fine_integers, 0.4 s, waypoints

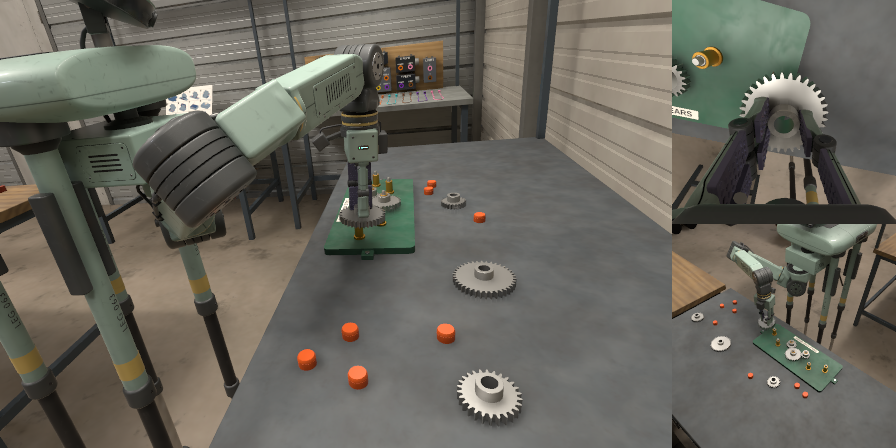R 544 64 105, -6 1 -100, 22 -97 -2, 28. Base. Camera 639 -640 387, -19 89 -41, 98 16 -11
54393,6433,10540,-31073,-3499,954,2839,0,0,0

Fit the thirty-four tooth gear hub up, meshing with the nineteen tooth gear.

56909,15108,10236,-30942,-3615,1481,1850,4,4,1
